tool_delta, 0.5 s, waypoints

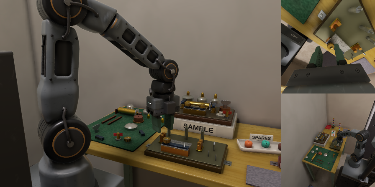R 71 295 700, 1 100 0, 89 0 46, 36. Base. Camera 1261, 0 25 97, 100 1 0

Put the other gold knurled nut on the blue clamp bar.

R612445498500500439501
